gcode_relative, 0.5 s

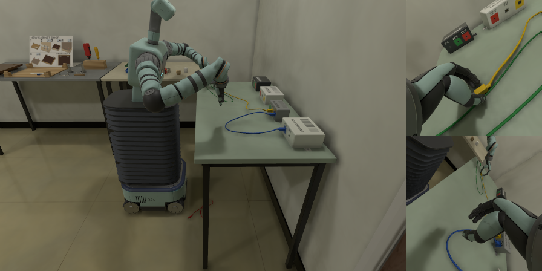R 441 -352 941, 10 -2 -99, 15 99 0, 26, tips 13 20 104, 20 59 105, 6 59 106. L 467 238 817, 5 -25 -97, -98 -21 0, 23, tips 13 -21 104, 20 -57 105, 6 -57 105. Base. Camera 350 -1378 1343, 1 87 -50, 100 -1 0

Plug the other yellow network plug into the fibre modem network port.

T1 G91 G1 X0.0 Y0.0 Z0.0 A0.0 B0.0 C0.0 S25.8
T2 G91 G1 X0.0 Y0.0 Z0.0 A0.0 B0.0 C0.0 S13.3
T2 M100 (thumb) 0.3 -5.7 0.0
T2 M100 (index) 0.0 5.2 -0.2
T2 M100 (middle) 0.0 7.3 0.0
